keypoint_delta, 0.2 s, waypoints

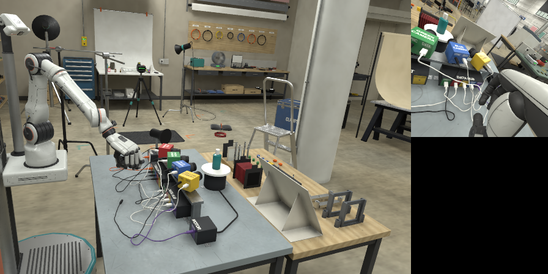R -321 646 1372, 6 100 0, 97 -6 -24, 10, tips 24 44 154, 25 89 157, 9 62 105, -14 57 94, -30 56 84. Base. Camera 836, 2 31 95, 100 -8 0

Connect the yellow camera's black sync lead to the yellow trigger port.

R473570479498499499490501505t499499500i500500499m500500500r500500500l500500500 B500499500
